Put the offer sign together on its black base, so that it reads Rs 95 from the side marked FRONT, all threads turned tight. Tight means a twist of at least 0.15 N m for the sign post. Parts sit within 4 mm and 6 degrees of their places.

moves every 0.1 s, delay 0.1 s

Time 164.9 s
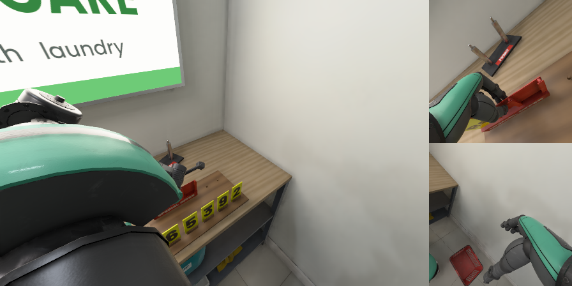C536 R594527218500600500561500579096t515488623i521606624m504606625r487607622l472604602e573524127 L456647364501600499560499420003t515465625i524448626m506446625r490459566l479461560e414539325 E548536

Lt500495498i499504499m500501499
Lt501490496i498507497m500503497r500500498l500499498
Lt502484494i497510496m499505496r500500497l501500497
Lt502484494i497510496m499506497l501500497
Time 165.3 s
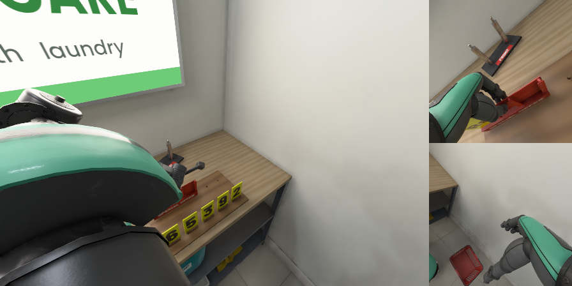C536 R594527218500600500561500579096t515488623i521606624m504606625r487607622l472604602e573524127 L456647364501600499560499420000t515463624i524448625m506448624r490459564l479461558e414539325 E548536

Lt502484494r500500497l501499497
Li497510496r500500497l501500498
Ll500500498
Lt503484494r500500498l500500498
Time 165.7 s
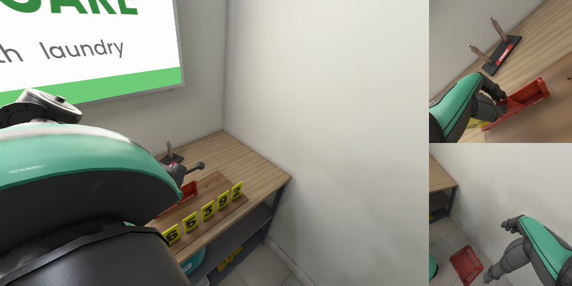C536 R594527218500600500561500579096t515488623i521606624m504606625r487607622l472604602e573524127 L456647364501600499560499420000t515463624i524449626m505448624r490460560l479460554e414539325 E548536

hold
Li497509497
hold
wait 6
L500493499
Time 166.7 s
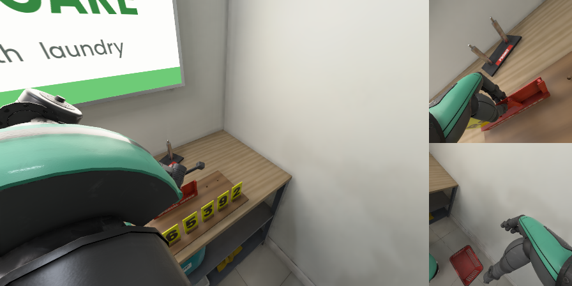C536 R594527218500600500561500579096t515488623i521606624m504606625r487607622l472604602e573524127 L456647364501600499560499420000t515462624i524448626m505448624r490460559l479460553e414539325 E548536

L499485500
L497478505499499500500
L494473511499498500500
L488469521500496500500e487493486
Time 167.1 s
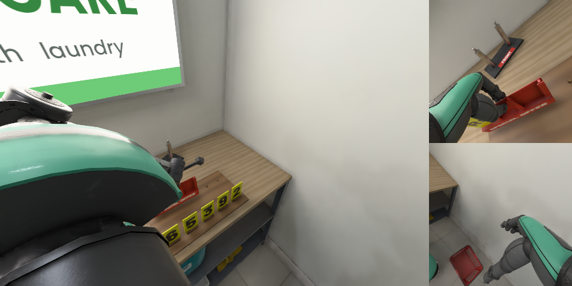C536 R594527218500600500561500579096t515488623i521606624m504606625r487607622l472604602e573524127 L454640366501600498561498421000t515462624i523449626m505447625r490460559l479460553e410536322 E548536

L483467531500494500500
L480469538500493500500
L479471540500492500500
L478471541500492500500
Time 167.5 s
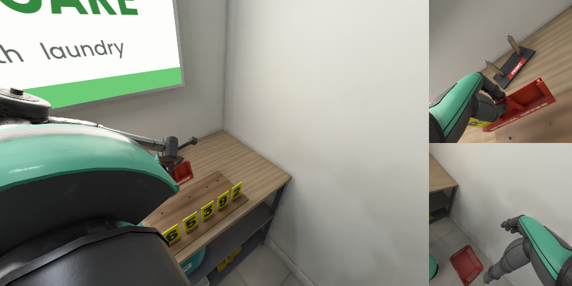C536 R594527218500600500561500579096t515488623i521606624m504606625r487607622l472604602e573524126 L447628380501600498568498427000t515462624i523449626m505447625r490460559l479460553e407534317 E548536

L478472542500492500500
L477474542500492500500
L478475542501492500500
L478476543501492501500
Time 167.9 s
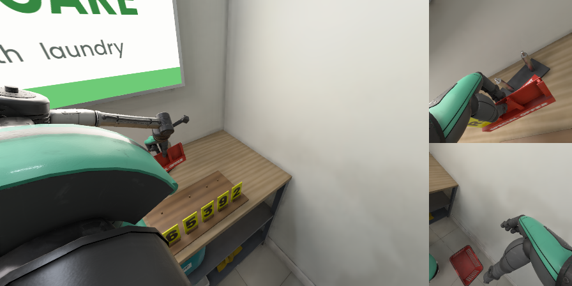C536 R594527218500600500561500579096t515488623i521606624m504606625r487607622l472604602e573524126 L437617397502600498576498436000t515462624i523449626m505447625r490460559l479460553e408534319 E548536

L477477543500491501500
L477479544500491500500
L477482544501492500500
L478486541501492501500
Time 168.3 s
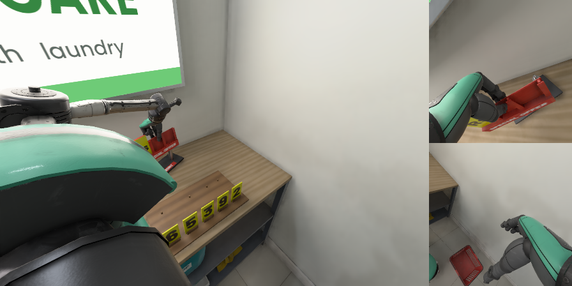C536 R594527218500600500561500579096t515488623i521606624m504606625r487607622l472604602e573524126 L428609416502600498584498445000t515462624i523449626m505447625r490460559l479460553e416537327 E548536

L480491536501493501500
L486499525501495501500
L493504514501497501500
L497504505
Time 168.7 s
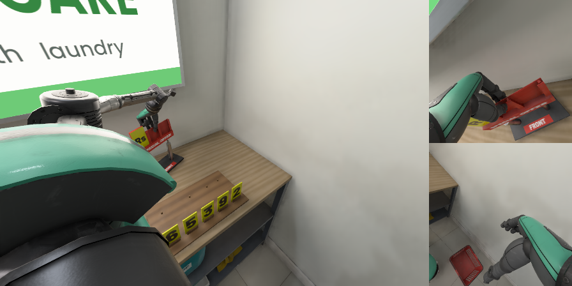C536 R594527218500600500561500579096t515488623i521606624m504606625r487607622l472604602e573524126 L422607427501600499588498452000t515462624i523449626m505447625r490460559l479460553e425540333 E548536

L499501501
hold
hold
hold
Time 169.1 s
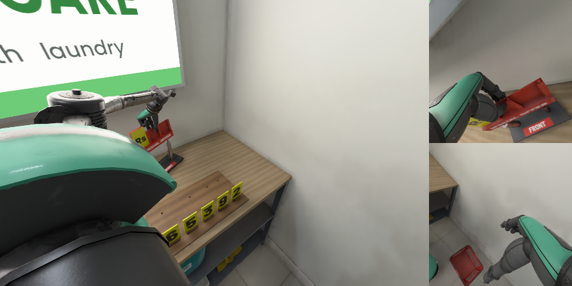C536 R594527218500600500561500579096t515488623i521606624m504606625r487607622l472604602e573524126 L421608427501600499588499452000t515462624i523449626m505447625r490460559l479460553e425541334 E548536

hold
L500500500
hold
hold
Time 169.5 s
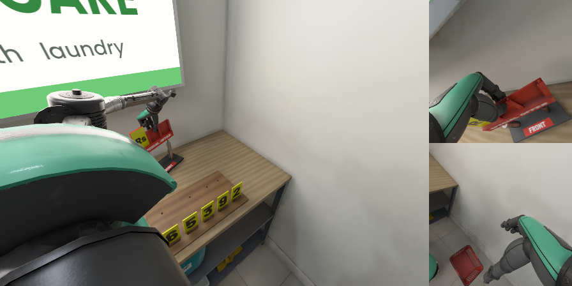C536 R594527218500600499561501579096t515488623i521606624m504606625r487607622l472604602e573524126 L421608427501600500588499452000t515462624i523449626m505447625r490460559l479460553e425541334 E548536

hold
L502500500499499502500
L505501500499497504500
L507502501500496506500
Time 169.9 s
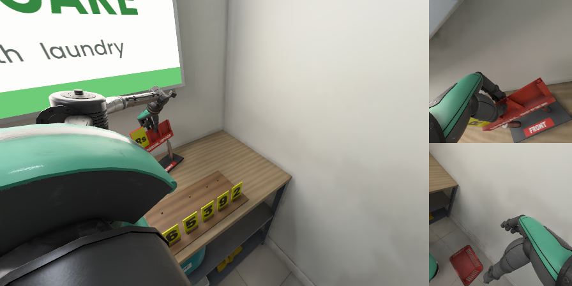C536 R594527218500600500561500579096t515488623i521606624m504606625r487607622l472604602e573524126 L422609427498600499589501454000t515462624i523449626m505447625r490460559l479460553e427541335 E548536

L506501501500497506500
L504501500500498504500
hold
hold
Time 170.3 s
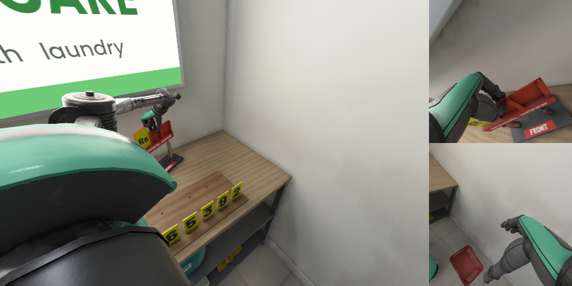C536 R594527218500600499561501579096t515488623i521606624m504606625r487607622l472604602e573524126 L423609428492600499590506457000t515462624i523449626m505447625r490460559l479460553e430543336 E548536

hold
hold
hold
L500503500
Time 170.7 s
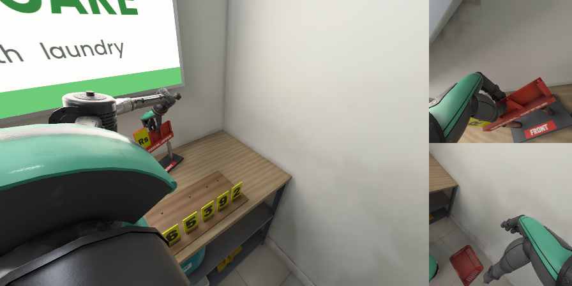C536 R594527218500600500561500579096t515488623i521606624m504606625r487607622l472604602e573524126 L423609428492600499590506457000t515462624i523449626m505447625r490460559l479460553e430543336 E548536

L500507501500500501500
L500510500
L500510500
L500509500
